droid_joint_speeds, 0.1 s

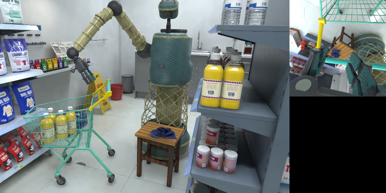R joints 135 9 -22 94 -144 70 27, 719 -376 850, -16 52 -84, -95 -30 -1, 55. Torso joints 489. Base. Camera 1943 590 1195, -88 -37 -29, -40 92 2

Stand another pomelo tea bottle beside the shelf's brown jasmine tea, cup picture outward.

[-0.19, -0.08, -0.32, -0.04, -0.03, -0.24, -0.46, 0.51, -0.010, 0.000, 0.000, 0.00]
